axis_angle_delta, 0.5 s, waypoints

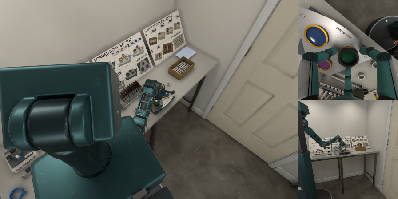R 407 -414 57, 1 0 -100, -35 93 0, 68, tips 0 -43 152, 37 21 153, -37 21 153. Base. Camera -91 -41 965, 48 -30 -82, -51 -86 2

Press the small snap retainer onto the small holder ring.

position: -0.4 3.7 3.8; rotation: -0.06 -0.11 0.99 0.5; gripper: 5.5; thumb: 0.0 0.7 -0.1; index: -1.0 -0.6 -0.2; middle: 1.0 -0.6 -0.2
